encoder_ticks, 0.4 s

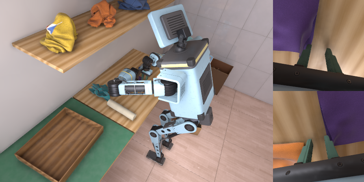R joints 69 31 -65 118 -128 104 165, 384 -117 20, 0 0 -100, 100 -2 0, 30. L joints 103 28 -104 115 70 -78 -1, 387 88 20, 0 0 -100, -100 2 0, 36. Torso joints 397. Base. Camera -139 1115 1149, 31 -65 -69, -85 -51 10
2833,2402,1306,3395,589,3227,3920,30,3221,2371,870,3355,2840,1165,2037,36,397,0,0,2048

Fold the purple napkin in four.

2842,2404,1320,3427,611,3258,3940,30,3236,2380,884,3391,2855,1143,2056,36,397,0,0,2048
